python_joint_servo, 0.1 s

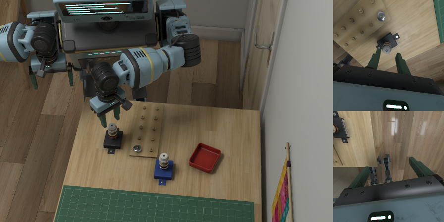R joints 160 49 -83 118 -53 106 -104, 379 -208 176, 0 0 -100, 0 -100 0, 110. L joints 152 5 -94 73 -65 96 -79, 522 -25 125, 0 1 -100, 52 -85 -1, 42. Torso joints 256. Base. Camera 1732 -6 1560, -65 9 -76, 13 99 1
right.servo_j([2.801, 0.854, -1.456, 2.067, -0.933, 1.853, -1.811])
right.gripper.move(0.110)
left.servo_j([2.659, 0.079, -1.636, 1.280, -1.127, 1.682, -1.384])
left.gripper.move(0.042)
torso.move(0.256)
base.move(0.000, 0.000, 0.000)

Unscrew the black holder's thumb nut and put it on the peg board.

right.servo_j([2.802, 0.855, -1.455, 2.066, -0.932, 1.854, -1.811])
left.servo_j([2.648, 0.099, -1.671, 1.350, -1.128, 1.625, -1.355])
